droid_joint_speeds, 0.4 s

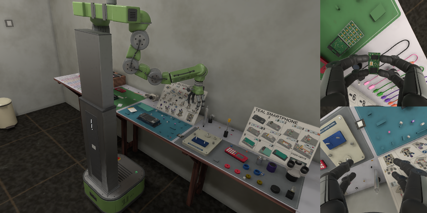R joints 46 -18 72 54 129 136 17, 364 -490 200, 0 0 -100, 40 91 0, 92, tips 18 -54 146, 18 54 146, -18 54 146, -18 -54 146. L joints 64 -6 31 72 140 118 36, 253 553 70, 0 1 -100, -76 65 1, 20, tips 19 19 130, 18 -17 131, -18 -18 131, -18 18 131. Torso joints 843. Base. Camera -808 -1088 807, 70 55 -45, 64 -76 7

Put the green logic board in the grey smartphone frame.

[0.00, 0.00, 0.00, 0.00, 0.00, 0.00, 0.00, 0.26, 0.000, 0.000, 0.000, 0.000, 0.000, 0.000, 0.000, 0.000, 0.000, 0.000, 0.000, 0.000, -0.42, 0.09, 0.09, -0.13, -0.05, 0.09, -0.68, 0.96, 0.000, 0.000, 0.000, 0.000, 0.000, 0.000, 0.000, 0.000, 0.000, 0.000, 0.000, 0.000, 0.000, 0.000, 0.000, 0.000]
